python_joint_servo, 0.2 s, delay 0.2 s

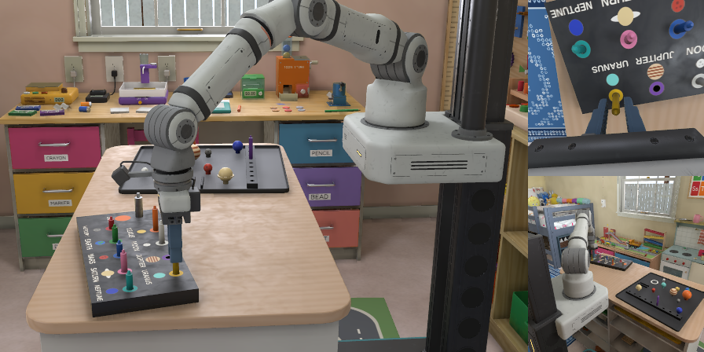R joints -43 67 57 0 56 36, 580 485 68, 0 0 -100, 12 -99 0, 24. Torso joints 568. Base. Camera 527 1598 553, -9 -95 -30, -100 9 1
arm.servo_j([-0.750, 1.164, 0.998, 0.000, 0.978, 0.628])
arm.gripper.move(0.024)
torso.move(0.568)
base.move(0.000, 0.000, 0.000)

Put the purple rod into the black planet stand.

arm.servo_j([-0.748, 1.118, 1.026, 0.000, 0.995, 0.626])
